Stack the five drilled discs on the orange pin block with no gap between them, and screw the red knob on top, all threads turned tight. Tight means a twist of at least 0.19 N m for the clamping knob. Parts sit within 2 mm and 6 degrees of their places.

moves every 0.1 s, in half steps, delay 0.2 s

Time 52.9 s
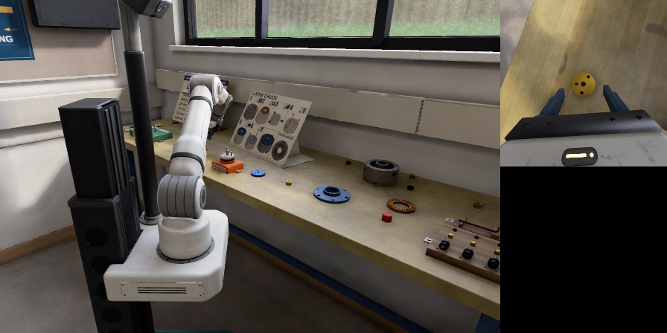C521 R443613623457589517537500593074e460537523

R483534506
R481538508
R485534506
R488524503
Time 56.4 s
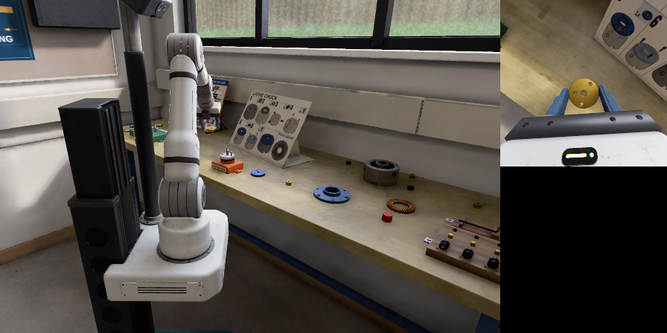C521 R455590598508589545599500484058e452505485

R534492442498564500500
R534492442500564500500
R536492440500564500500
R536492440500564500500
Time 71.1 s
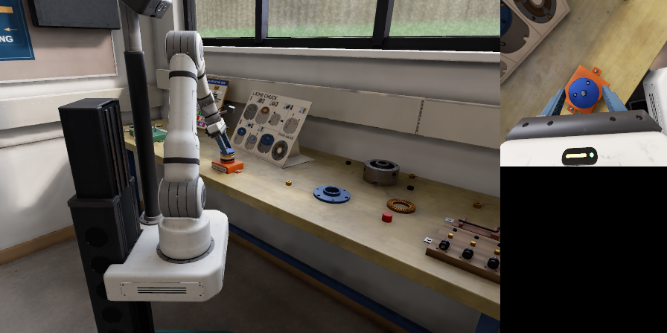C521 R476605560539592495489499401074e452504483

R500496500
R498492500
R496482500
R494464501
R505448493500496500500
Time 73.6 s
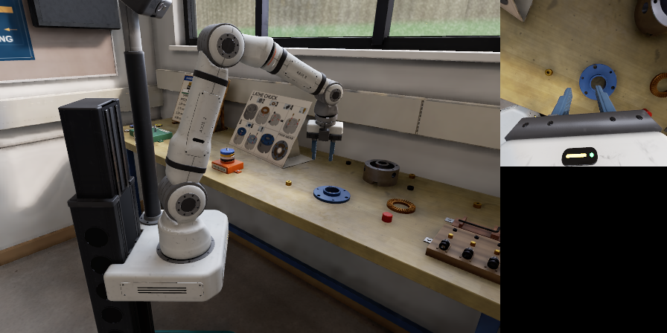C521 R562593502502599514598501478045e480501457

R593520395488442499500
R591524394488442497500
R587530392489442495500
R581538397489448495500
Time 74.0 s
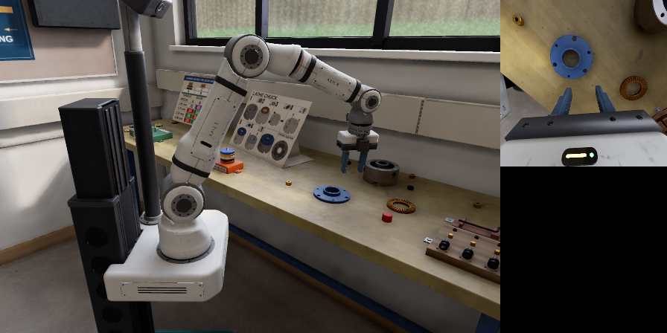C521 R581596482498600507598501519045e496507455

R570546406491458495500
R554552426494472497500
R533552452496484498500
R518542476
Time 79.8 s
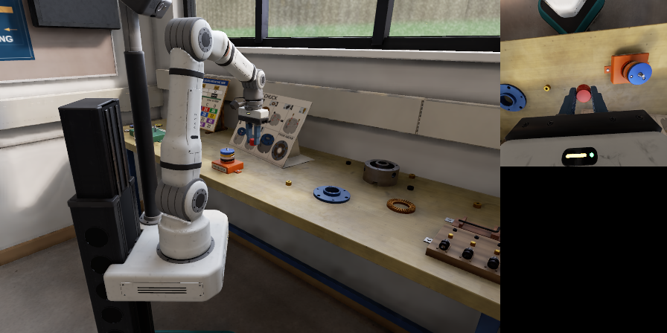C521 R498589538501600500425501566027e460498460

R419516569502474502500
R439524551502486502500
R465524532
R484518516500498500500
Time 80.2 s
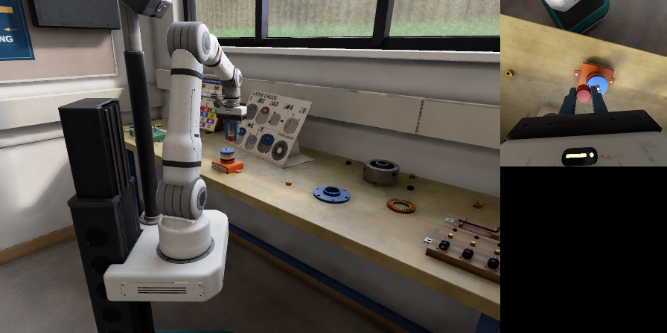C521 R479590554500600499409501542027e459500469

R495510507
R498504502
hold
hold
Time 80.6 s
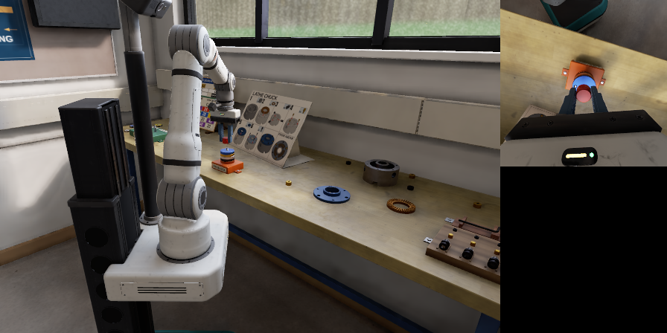C521 R474594558500600500408500540027e458501473

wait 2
R500502502
R502508504
R505516508
R507522511
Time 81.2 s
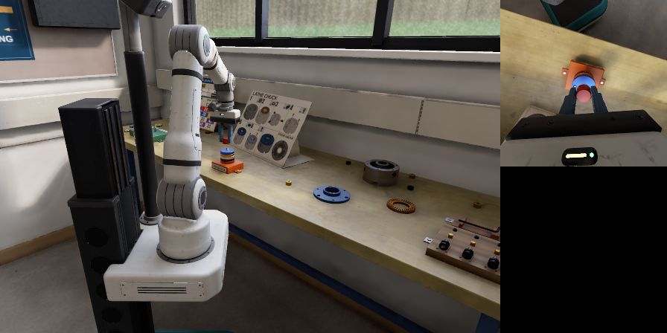C521 R474594558500600500408500540027e458501473

R505522512
R503520506
R500516500
R500514498
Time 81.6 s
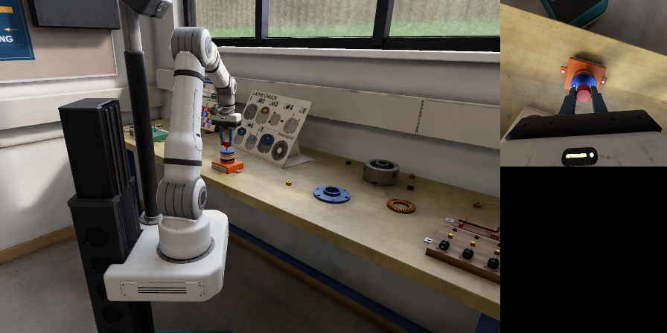C521 R475599561500600500408500540027e459502477

R500512500
R500508500500506502500
R500504500500536500500
R500504500500570500500
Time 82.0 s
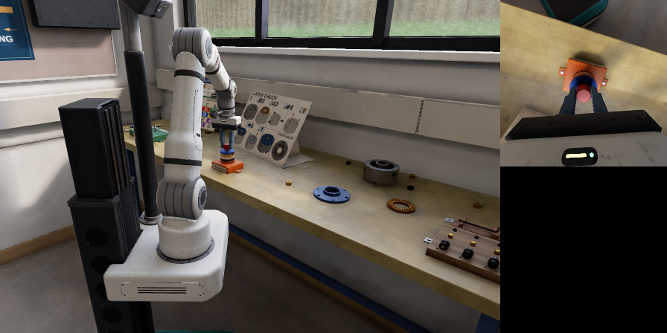C521 R475601560500600500408500540027e459503478

R500504500500596500500
R500504500500608500500
R502504500500612500500
R502504500500614500500
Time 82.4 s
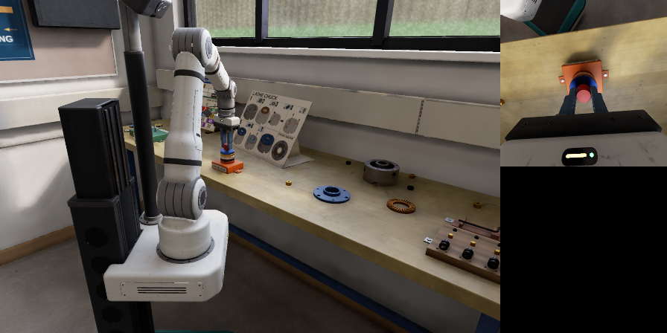C521 R474601560500600500438500579027e459503478

R502504500500616500500
R502504498500616500500
R502504498500616500500
R502504498500614502500
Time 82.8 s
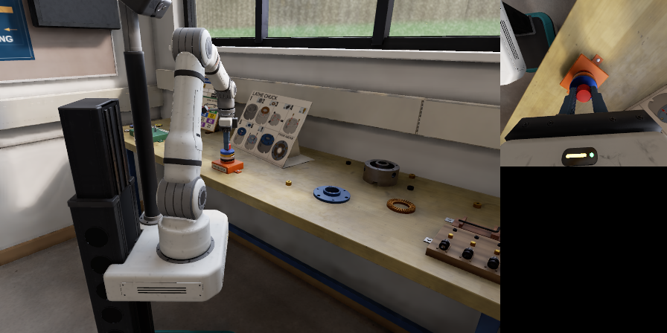C521 R474601561500600500512500599027e459503478

R502504498500614502500
R502504498500616500500
R502504496500616500500
R502504496500616502500
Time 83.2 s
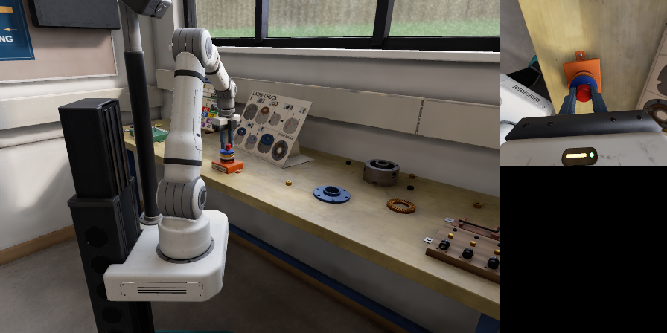C521 R475601561500600500579500562027e459503478

R500504496500614502500
R500504496498614500500
R500502496498616502500
R500502496500616502500
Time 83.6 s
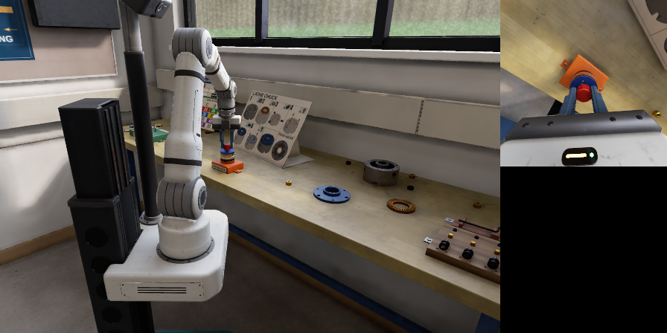C521 R475601561500600500599500488027e459503478

R498502496500616502500
R498502496500614502500
R498502496500614502500
R498502496500614502500
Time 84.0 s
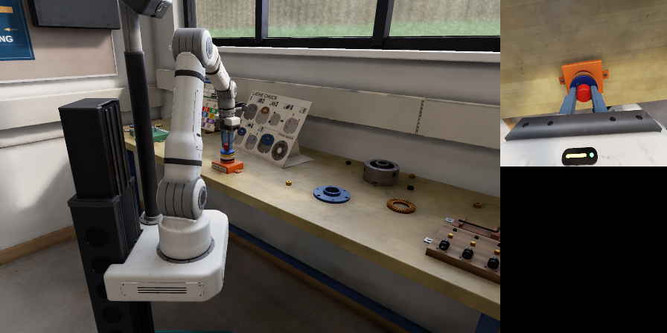C521 R475601561500600500561500421027e459503478

R498502498500616502500
R498502498500616502500
R498502498500616502500
R498502498500614502500
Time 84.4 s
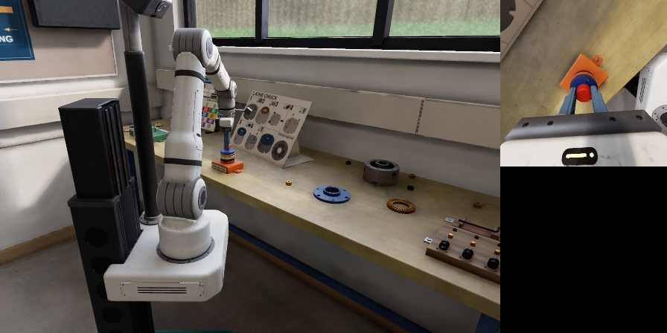C521 R475601560500600500487500401027e459503478

R498502500500614502500
R498502500500614500500
R498502500500616500500
R498502500500608500500
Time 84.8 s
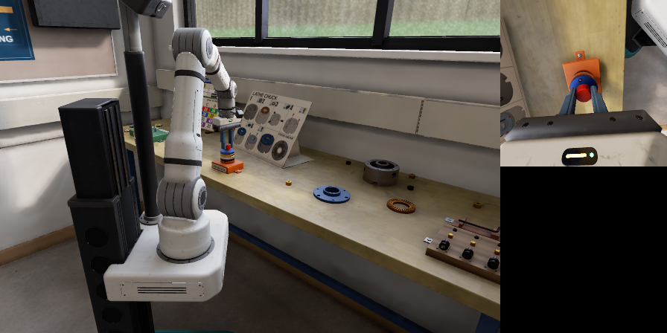C521 R475601560500600500420500440027e459503478

R498502500500570500500
R498502500500530500500
hold
hold
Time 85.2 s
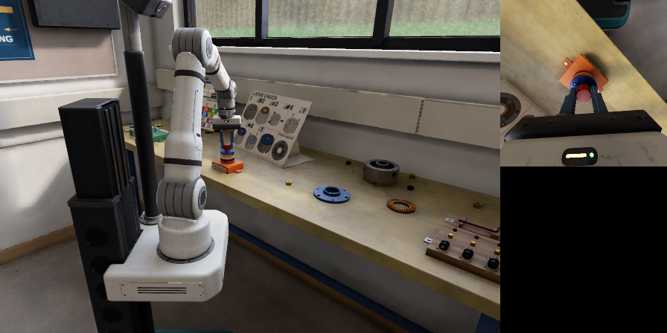C521 R475601560500600500400500496027e459503478

R500502500500496500510
R500502500500486500500
R500502500500448500500
R500502500500408500500
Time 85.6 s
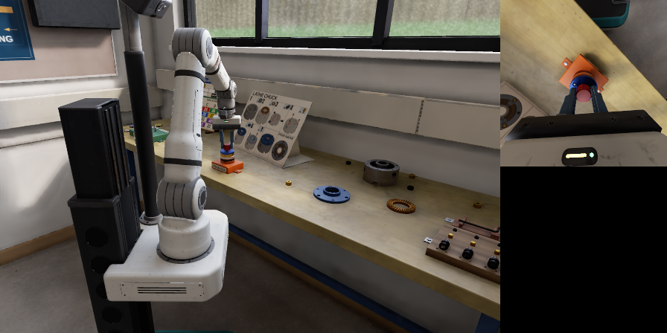C521 R475601560500600500400500495027e459503478

R500498500500384502500
R500498500500380502500
R500498502502380500500
R500500500502382500500
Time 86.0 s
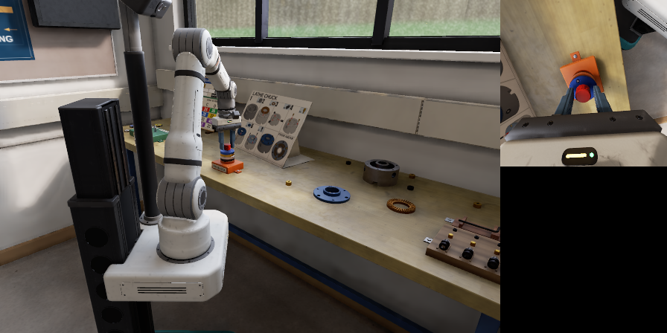C521 R475601560499600499422499438037e459503478

R498500500500382500500
R500500500500380500500
R500500500500380500500
R500498498500380500500
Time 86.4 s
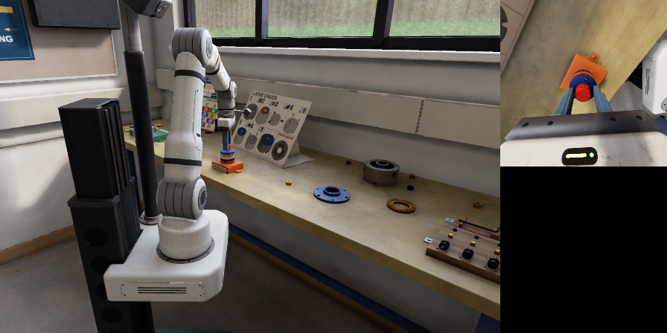C521 R475602560500600500493500400037e459503478

R500500500500380500500
R500500500500380500500
R500500500500382500500
R500498500500382500500
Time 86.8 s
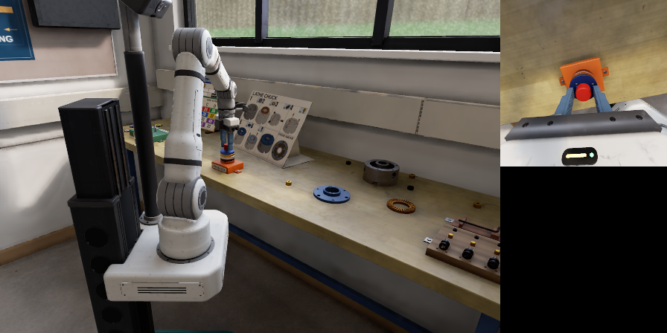C521 R475602560499600500569500428037e459503478

R500500500500380500500
R500500500500380500500
R500500500500380500500
R500498500500382500500
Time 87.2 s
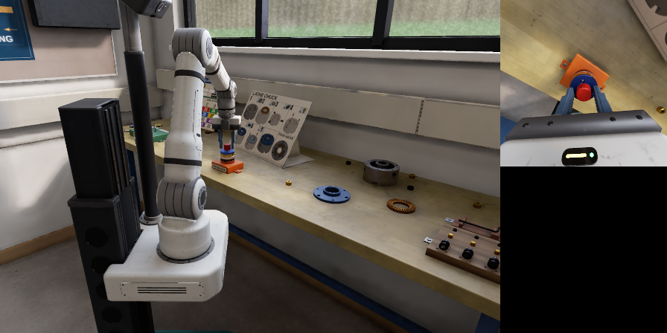C521 R475601560500600499600500502037e459503478

R500500500500380500500
R500500500502380500500
R500500500502380500500
R500498500500382500500
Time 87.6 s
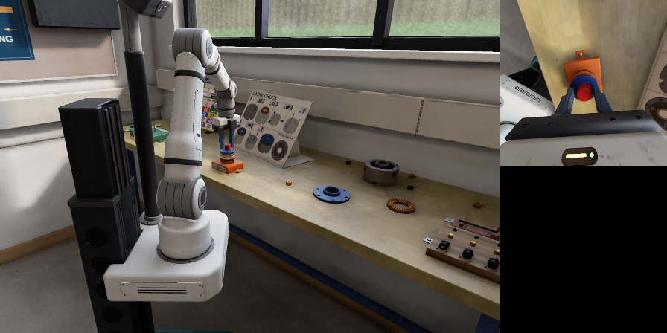C521 R475601560500600499566501575037e459503478

R500500500500382500500
R500500500500380500500
R500500498500380500500
R500498500500380500500
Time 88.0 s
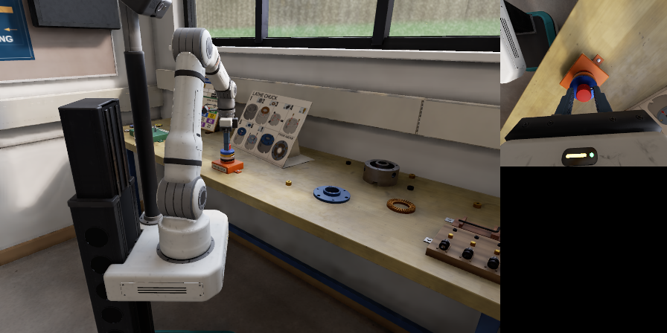C521 R475601560500600500490500599037e459503478

R500500500500380500500
R500500500500388500500
R500500500500428500500
R500500500500470500500
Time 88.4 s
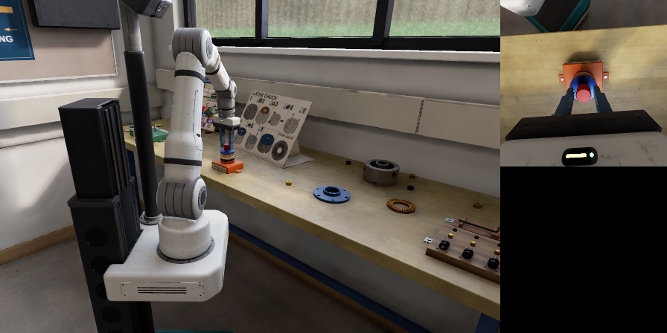C521 R475601560500600499419500559037e459503478

hold
hold
hold
R500498500500510500480
R500498500500524500500
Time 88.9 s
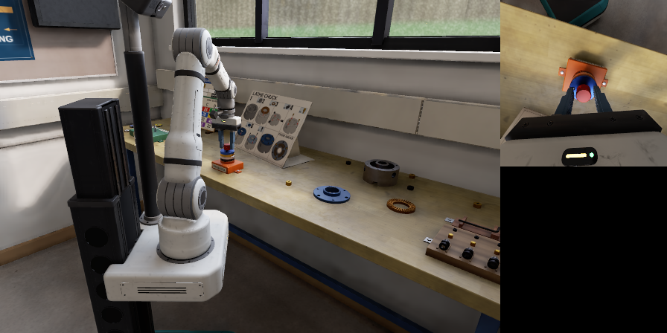C521 R475601560500600499408500540037e459503478

R500500500500560500500
R500500500500594500500
R500500500500614500500
R502500500500618500500
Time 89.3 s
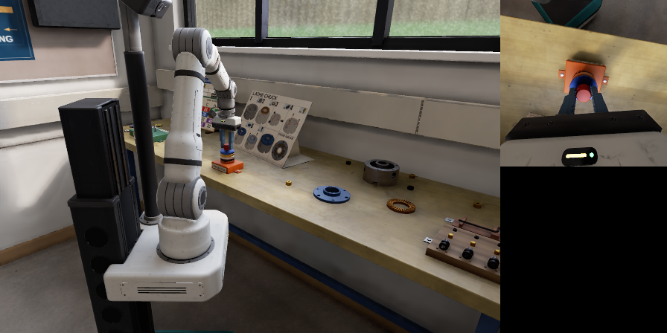C521 R475601560500600499417500556028e459503478

R502500500500618500500
R502500500500618500500
R502500498500618500500
R502500498500618500500
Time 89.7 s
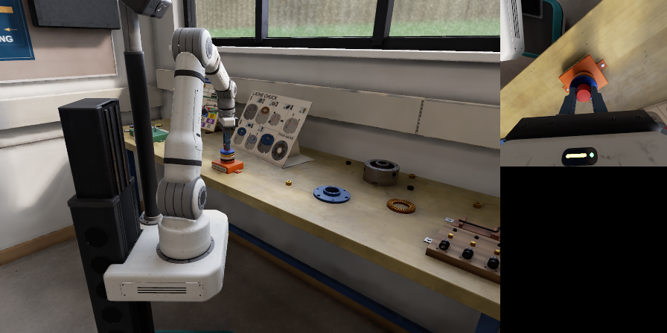C521 R474601560500600500483500599027e459503478

R502500498500620500500
R502500498500620500500
R502500498498618500500
R502500496498618500500
